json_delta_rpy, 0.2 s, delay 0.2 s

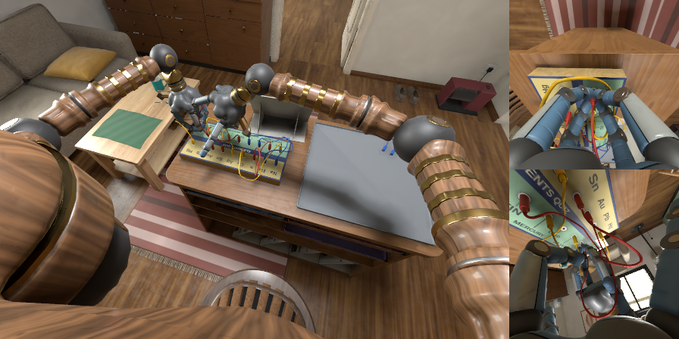R 610 369 163, 0 68 -73, -27 71 66, 55, tips 0 -37 168, 146 0 157, 0 37 168, -146 0 158. L 646 450 73, -2 -21 -98, 69 70 -17, 6, tips 0 11 178, 13 0 179, 0 -14 178, -11 1 179. Base. Camera 104 26 722, 53 17 -83, 31 -95 0

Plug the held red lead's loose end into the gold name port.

{"right": {"position": {"x": 0.2, "y": 0.7, "z": 3.3}}, "left": {"grip": 0.00}}
